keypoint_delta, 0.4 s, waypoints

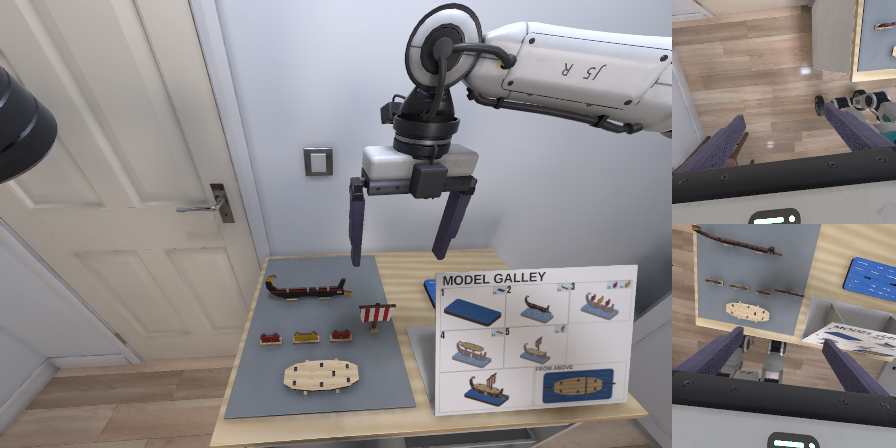R 101 244 272, 0 100 0, 99 0 11, 128. L -527 224 112, 0 100 0, 99 0 11, 128. Base. Camera 592, 0 57 82, 100 0 0

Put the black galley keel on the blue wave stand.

R501500500500500500500500500 L500500500500500500500499500 B500500593
